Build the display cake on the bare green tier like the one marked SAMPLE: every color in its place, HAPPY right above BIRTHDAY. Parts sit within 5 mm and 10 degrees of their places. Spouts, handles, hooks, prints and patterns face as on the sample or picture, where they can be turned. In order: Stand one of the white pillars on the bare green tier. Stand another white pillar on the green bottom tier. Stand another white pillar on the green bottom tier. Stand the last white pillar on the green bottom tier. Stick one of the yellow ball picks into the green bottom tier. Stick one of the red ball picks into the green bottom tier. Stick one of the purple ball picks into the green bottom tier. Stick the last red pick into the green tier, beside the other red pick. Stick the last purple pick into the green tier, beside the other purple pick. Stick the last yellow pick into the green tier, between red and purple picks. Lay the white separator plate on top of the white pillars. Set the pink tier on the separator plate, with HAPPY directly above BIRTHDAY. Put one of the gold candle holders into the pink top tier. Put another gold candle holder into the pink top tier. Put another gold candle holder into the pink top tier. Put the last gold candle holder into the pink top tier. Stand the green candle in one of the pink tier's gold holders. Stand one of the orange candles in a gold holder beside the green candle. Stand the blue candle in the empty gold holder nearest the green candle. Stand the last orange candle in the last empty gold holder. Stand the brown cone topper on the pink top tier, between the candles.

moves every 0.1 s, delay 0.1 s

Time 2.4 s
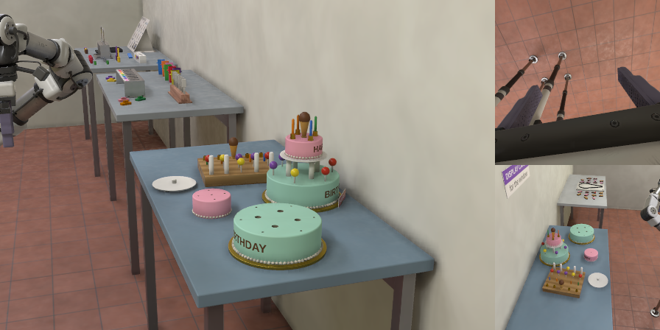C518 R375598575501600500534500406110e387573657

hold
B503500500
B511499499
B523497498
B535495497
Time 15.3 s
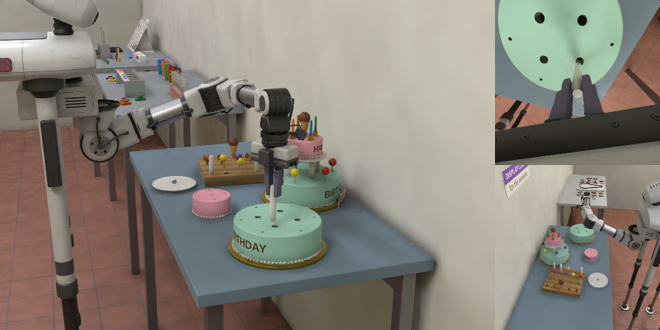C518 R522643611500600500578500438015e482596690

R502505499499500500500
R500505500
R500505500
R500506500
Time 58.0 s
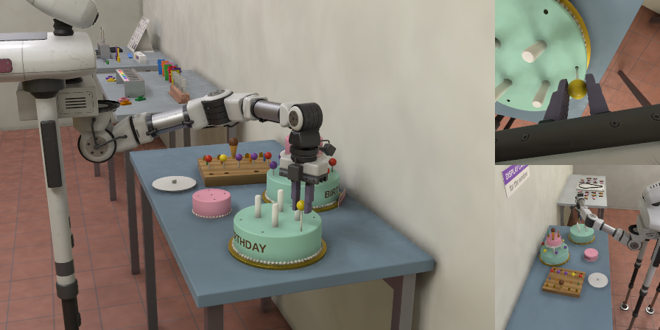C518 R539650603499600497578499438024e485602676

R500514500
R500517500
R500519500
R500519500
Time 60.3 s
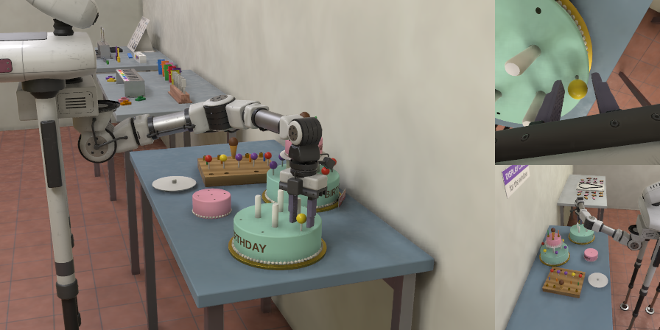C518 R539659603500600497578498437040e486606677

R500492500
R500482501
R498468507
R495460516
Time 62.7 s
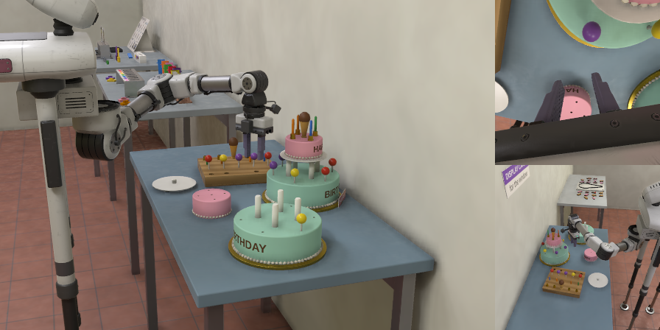C518 R508648708500600499578499437040e432604754

R506504560501500500500
R509504560
R513504560
R516504558501500500500
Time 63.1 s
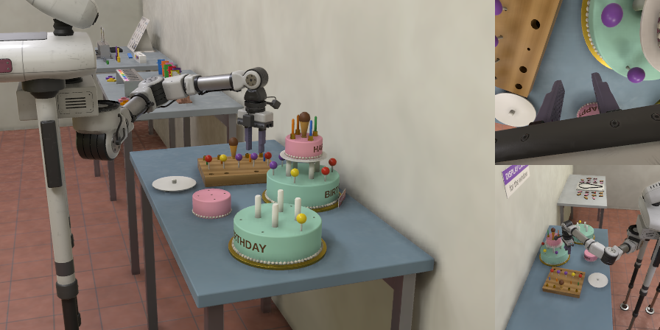C518 R510649733500600499578500437040e425607758

R518504558
R518506557
R518513555
R517522550
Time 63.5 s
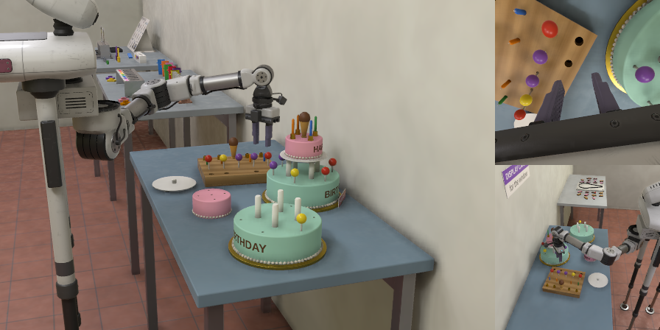C518 R516651756500600500578500437040e428609757

R513533535
R508538520
R504534508
R501525502
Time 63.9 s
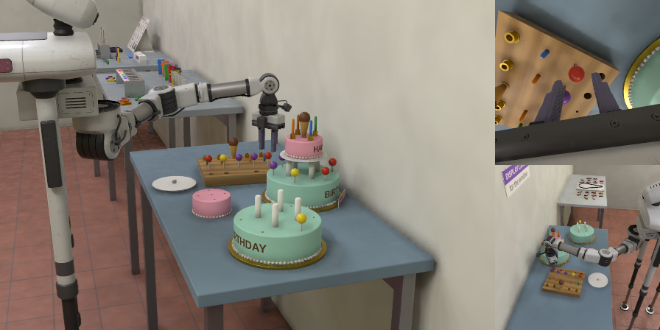C518 R521662771500600500578500437040e433615756

R501512499
R500504499
hold
R500500500501500500500
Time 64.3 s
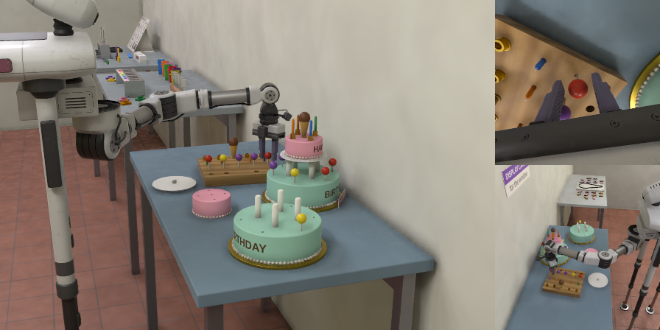C518 R521669772500600500578500437040e433618757

hold
R500500500500500500477
hold
hold
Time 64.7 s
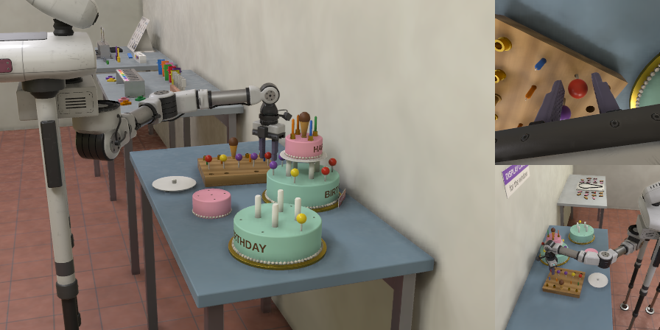C518 R521669772500600501578501437040e433618757

hold
hold
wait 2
R500493500500500500490
R500483500
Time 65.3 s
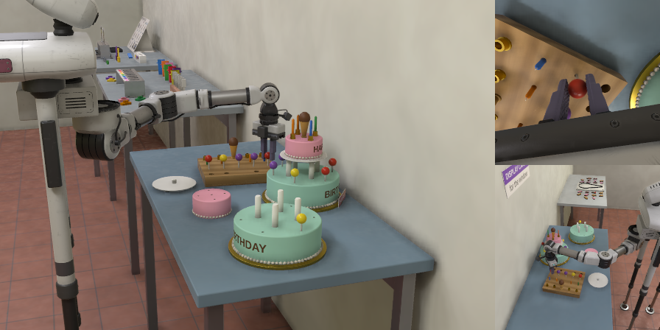C518 R521669772500600500578500437024e433618757

R500468500
R500457499
R497452489
R491455475
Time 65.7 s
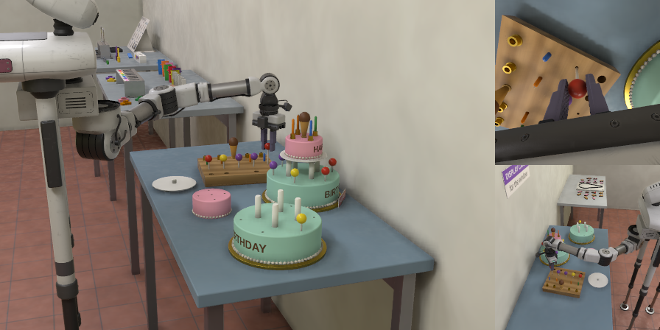C518 R521658772500600500578500437024e434613756

R486466460
R482477451
R481487446
R480492444
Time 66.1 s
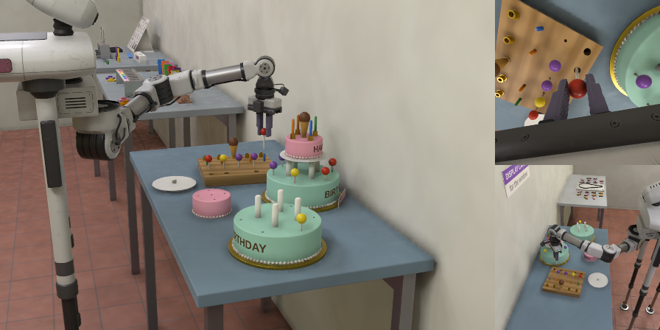C518 R516644758500600501578501437024e429605756

R481494443
R484494442
R487494441
R489494441
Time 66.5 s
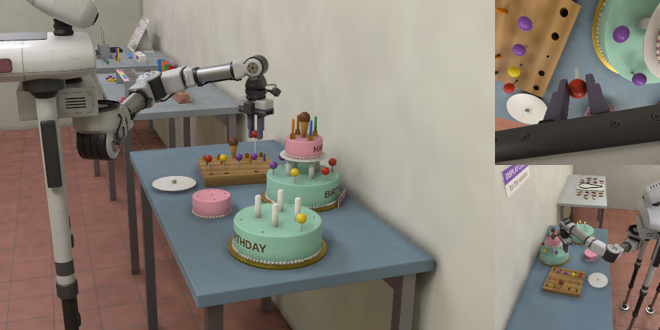C518 R509640736500600501578501437024e424602757

R491494441
R494494440
R497494440499500501500
R498494440
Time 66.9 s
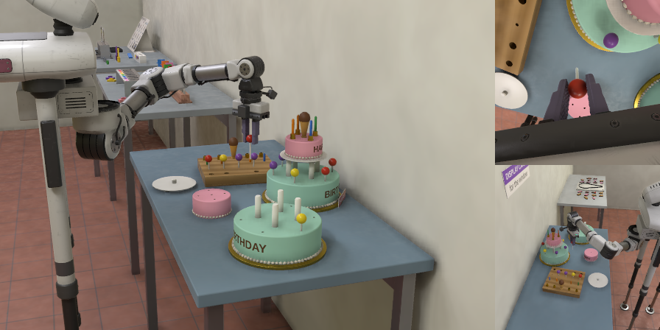C518 R506638712500600501578500437024e429599754

R500494441
R502493441
R504493441
R504494440499500500500e531484471
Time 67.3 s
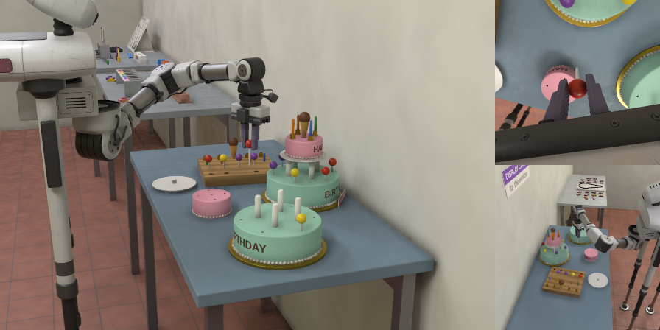C518 R506636688499600500578501437024e440594747

R505494441e531486469
R506494441
R506493441e537500465
R506494441e538505462
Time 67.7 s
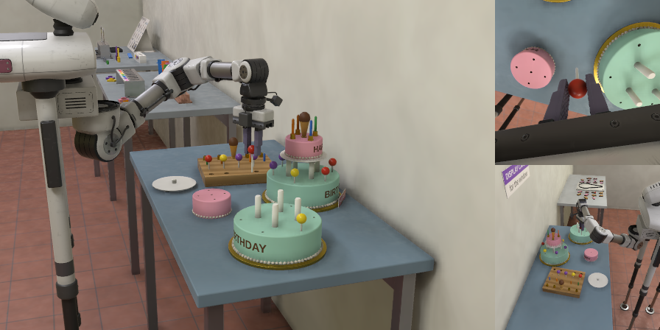C518 R508633665499600500578500437024e454588734

R506494441e535503459
R506494441
R505493441
R505494441
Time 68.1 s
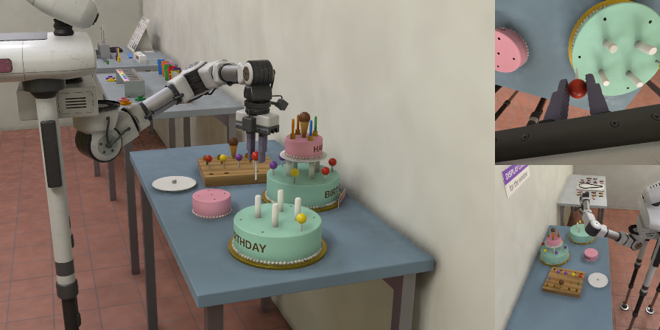C518 R511630641499600500578500437024e468589718

R506495441
R506496441
R506504444
R505516447499500500500
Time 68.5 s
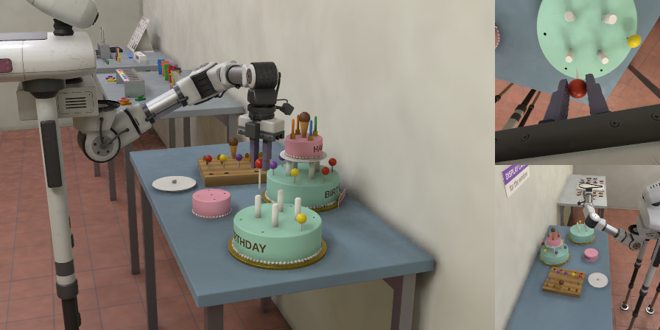C518 R513628617499600500578500437024e476587697

R504530461
R502539479
R501538494
R500530500
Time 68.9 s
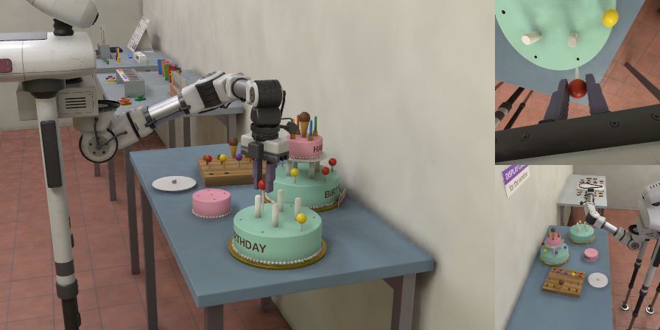C518 R515638601499600499578500437024e481592684

R500518501
R500508501
hold
R500500500
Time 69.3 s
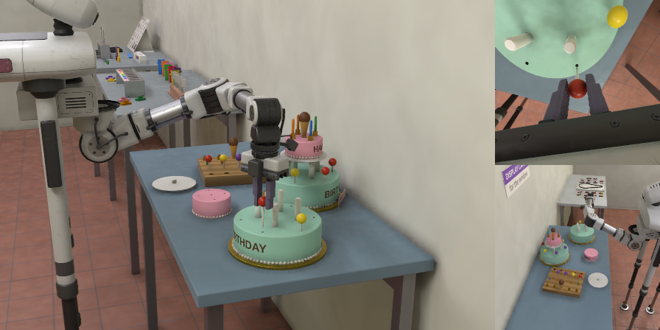C518 R515647601499600499578500437024e482596685

hold
R500500500
R499503500500500499500
R499506501499500499500
R499507501
R500506501
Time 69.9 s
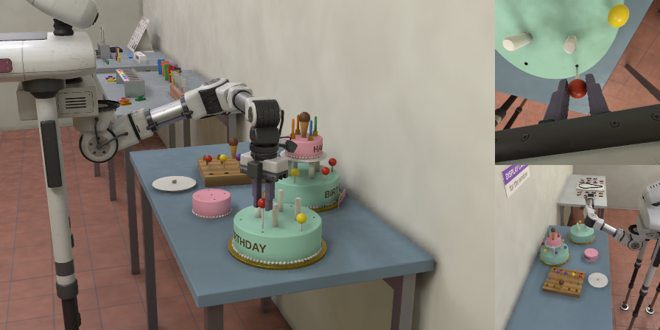C518 R515648601500600498578499437024e482596685

R500506500
R500508500
R500511500
R500515500
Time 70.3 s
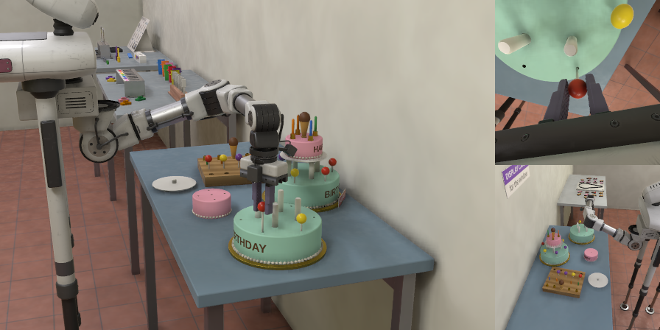C518 R515651601500600498578499437024e483597686

R500517500
R500519500
R499519500
R499518501
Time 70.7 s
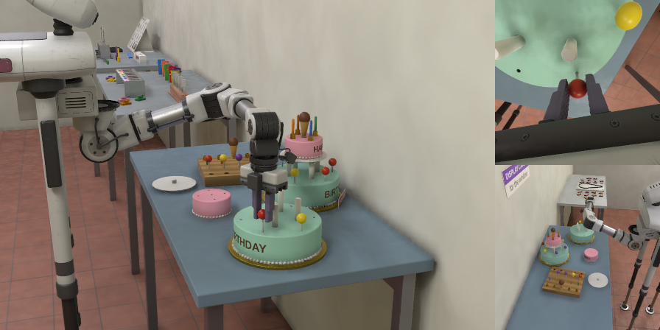C518 R515656601500600498578498438024e484600687

R499512501
hold
R500508500
hold
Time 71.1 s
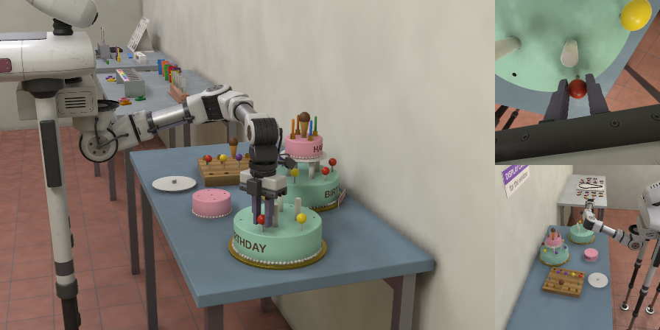C518 R515659601501600497578498438024e484601687

R501501500500500500500
hold
hold
hold
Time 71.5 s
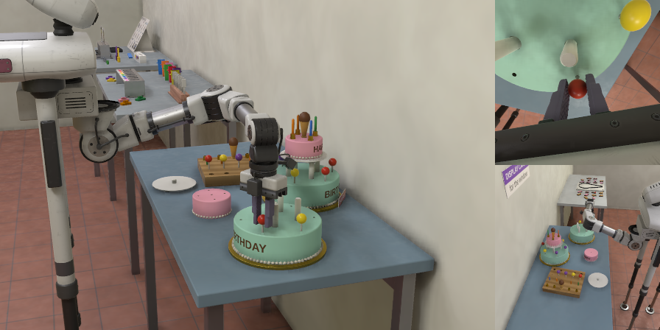C518 R515659601500600497578498438024e484601687

hold
R500500500
hold
hold
hold
R500500500500500500516
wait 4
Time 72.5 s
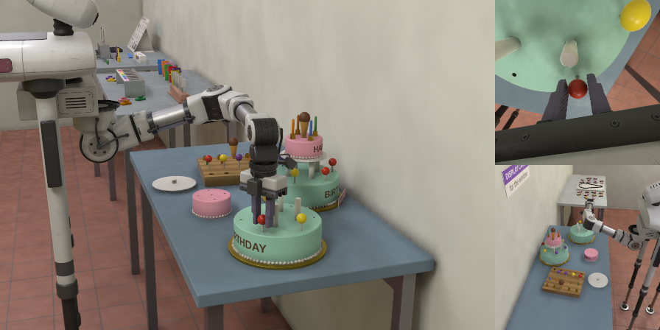C518 R515659601501600497578498438035e484601687

hold
R500498500
R500492500
R500482502
R499469508
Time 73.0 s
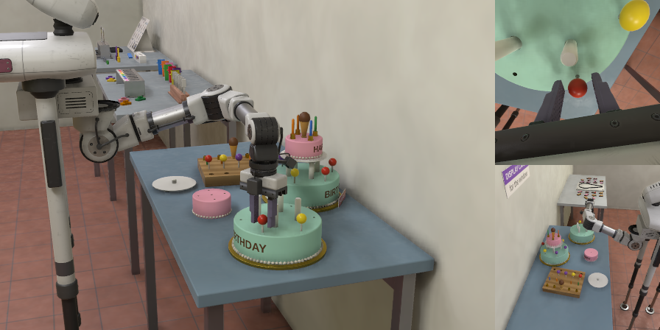C518 R515658601501600497578498438040e484601687

R498463519
R496469536501500500500
R495481549
R494493557
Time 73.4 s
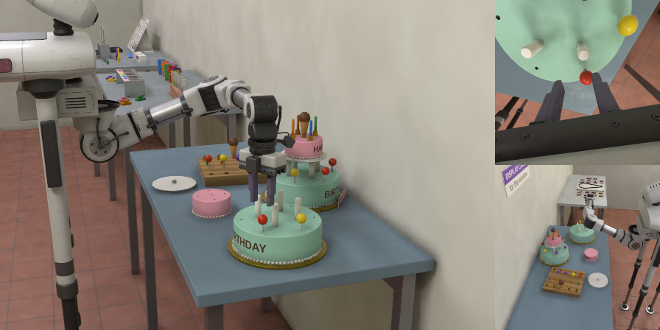C518 R514645608501600498578498437040e480594693

R494499559
R494502559
R494502558
R494503558
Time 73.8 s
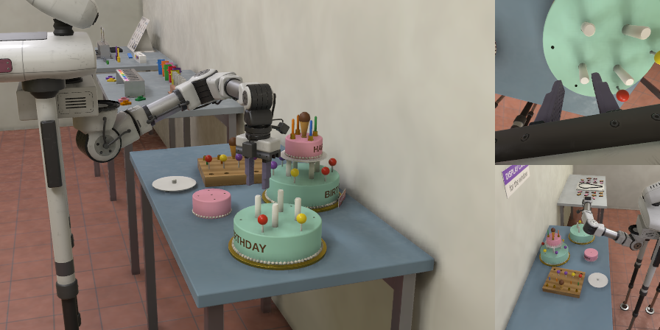C518 R511643632501600498578498438040e472594713

R494503558
R494503559501500501500
R494502559
R494502559
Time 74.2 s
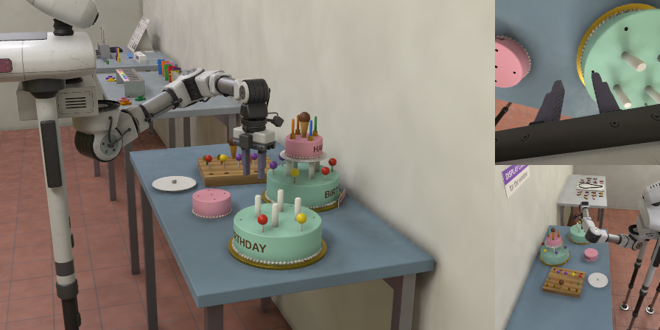C518 R508645655501600498578498437040e461596731

R494503558
R494503558
R494503558
R494503559
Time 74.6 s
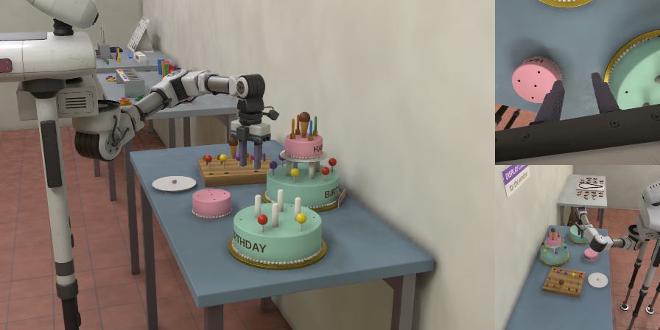C518 R506646678500600499578499437040e447600745

R494502559501500500500
R494502558
R494502558
R494503558
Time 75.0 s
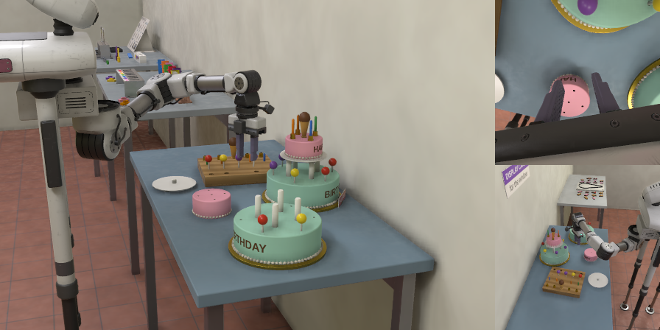C518 R503647702500600499578499437040e432604754

R494503559
R494503558e468493507
R494503558e469486504
R494502558e473493504
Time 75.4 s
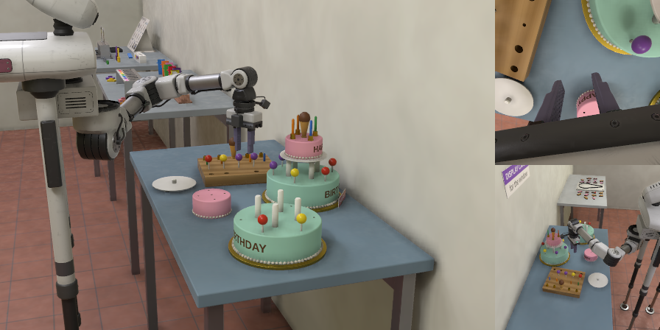C518 R500648725500600499578500437040e419606759

R494503558501500500500
R494505559
R494509557
R494518553
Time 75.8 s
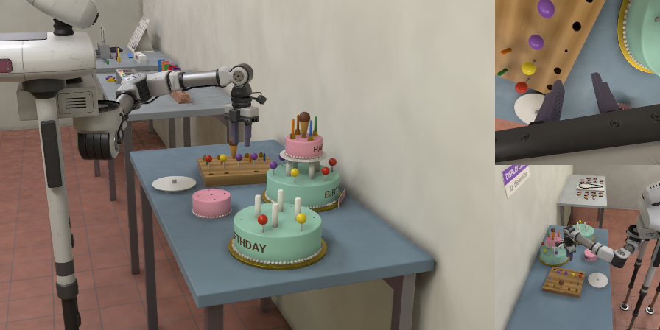C518 R498649748500600500578500437040e410606761

R495528544
R497537528
R499539513
R500533503
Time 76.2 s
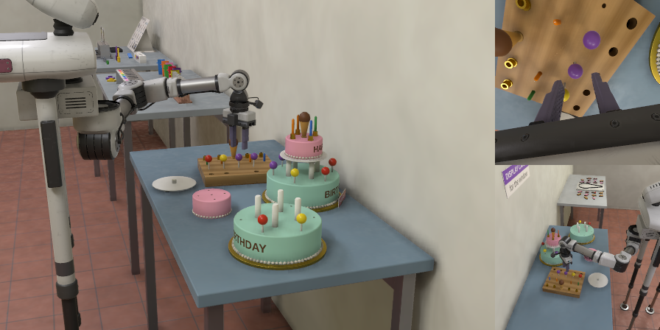C518 R495659766500600500578500437040e407612762

R500522500
R500511499
hold
hold
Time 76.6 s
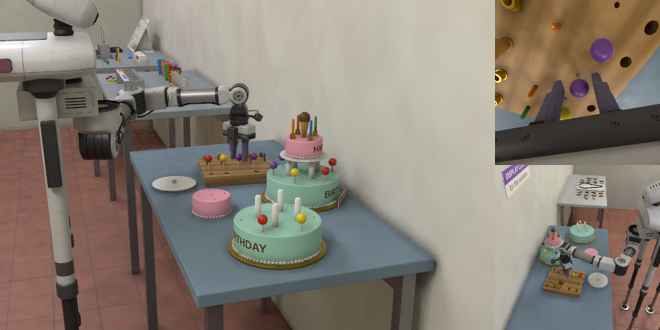C518 R495669767500600500578500437040e406617763

hold
R500500500500500500477
hold
hold
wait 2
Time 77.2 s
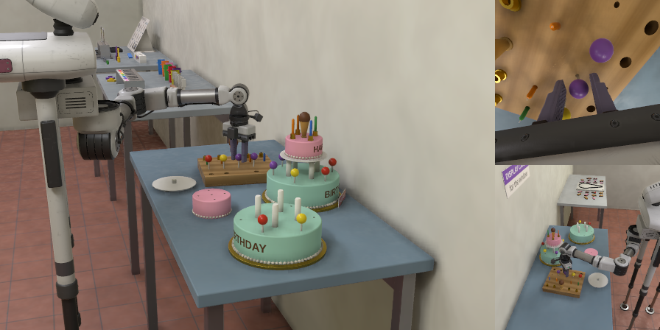C518 R495669767500600501578500437028e406617763

hold
R500496500
R500487500
R500474500500500500490
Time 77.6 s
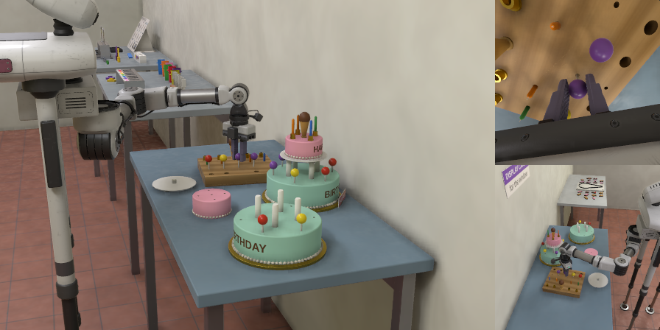C518 R495668767500600500578500437024e406616763

R500460500
R501452495
R503453480
R505461464
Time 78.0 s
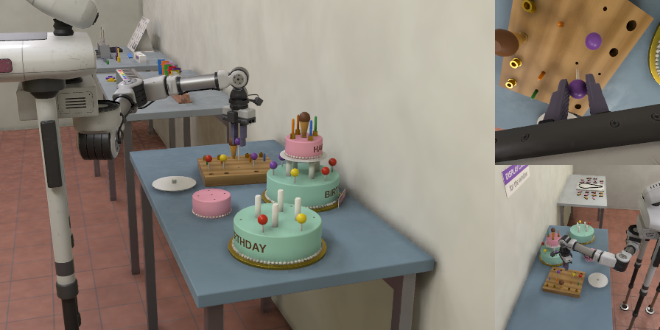C518 R495652766500600500578500437024e407609762

R507475451
R508487444
R508496440
R508499440
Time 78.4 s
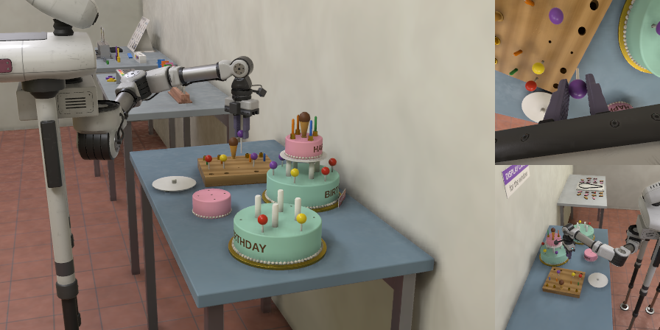C518 R498643746500600501578501437024e411602760

R509499440
R510499440
R512499441
R514499441
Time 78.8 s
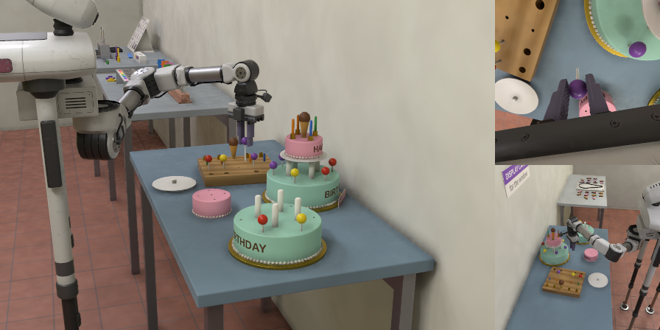C518 R502643722500600501578501437024e420600757

R516499442
R518499442499500500500
R520499443
R522499444
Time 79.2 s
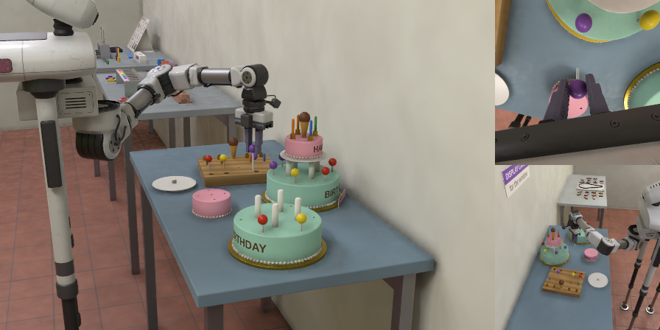C518 R509642699500600500578500437024e435597751

R524499445
R525498445500500500500
R527499446
R528499447e539495459
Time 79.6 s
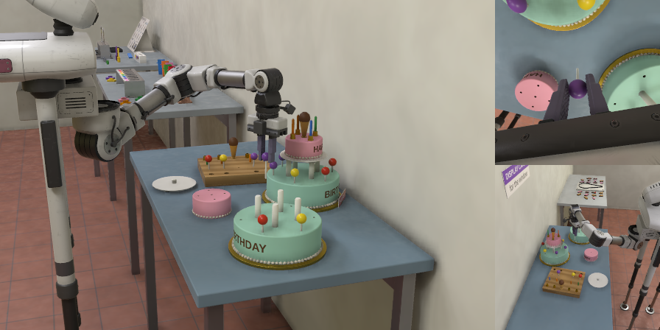C518 R519642677499600500578501437024e452594739

R529500447499500500500
R529499447
R530499448
R530499448
